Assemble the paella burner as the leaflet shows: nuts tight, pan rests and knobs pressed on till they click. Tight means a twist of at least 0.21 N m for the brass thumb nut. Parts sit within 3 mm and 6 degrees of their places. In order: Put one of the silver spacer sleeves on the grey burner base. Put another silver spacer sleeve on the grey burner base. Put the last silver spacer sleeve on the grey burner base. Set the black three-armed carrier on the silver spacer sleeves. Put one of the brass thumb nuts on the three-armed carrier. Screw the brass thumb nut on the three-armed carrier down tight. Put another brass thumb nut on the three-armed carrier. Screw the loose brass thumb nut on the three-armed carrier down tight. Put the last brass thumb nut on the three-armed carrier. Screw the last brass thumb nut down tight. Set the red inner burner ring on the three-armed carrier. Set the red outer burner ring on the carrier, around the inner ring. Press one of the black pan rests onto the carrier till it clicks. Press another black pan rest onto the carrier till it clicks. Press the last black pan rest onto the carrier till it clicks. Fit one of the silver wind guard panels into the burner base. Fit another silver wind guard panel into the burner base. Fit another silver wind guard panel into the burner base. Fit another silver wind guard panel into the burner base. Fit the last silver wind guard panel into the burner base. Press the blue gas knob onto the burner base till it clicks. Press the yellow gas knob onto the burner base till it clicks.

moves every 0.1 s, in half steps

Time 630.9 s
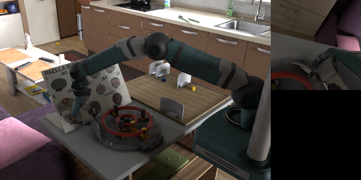C528 R449664498559580511422560485025t515526624i521566625m505566625e517570471

Rm499505501
hold
hold
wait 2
R504484501499502497500
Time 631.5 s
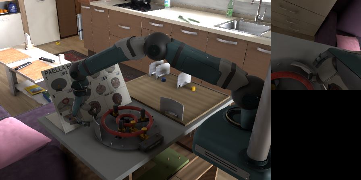C528 R449664498559580511422560485030t515524624i521569625m504569625e517570471

R507468500
R504456501
R502454501
R500454500
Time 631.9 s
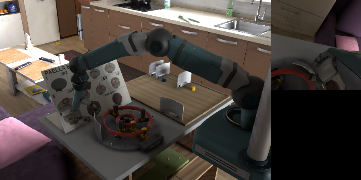C528 R450656498560579511422561485030t515524624i521569625m504569625e518566471

R500462500
R500476500
hold
hold
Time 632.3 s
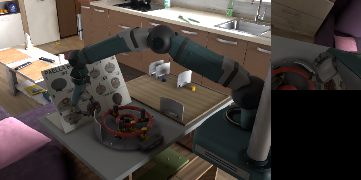C528 R450651498560579511422561485029t515524624i521569625m504569625e519563470

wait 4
R502500501
hold
hold
R500500500
hold
R502488501
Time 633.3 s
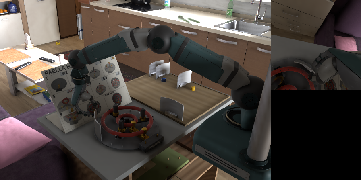C528 R450651498560579511422561485029t515524624i521569625m504569625e519563470

R503464502
R522454510500510500500
R552460522500526500500
R580476536500542500500
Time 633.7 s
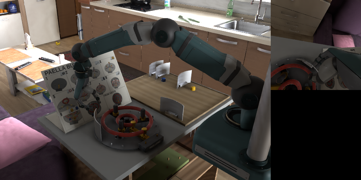C528 R453644499561579508422561489029t515524624i521569625m504569625e524556471

R593488544500552500500
R597496545500560500500i500501500m500501500
R596500544500566500500
R592500542500566500500t500499500
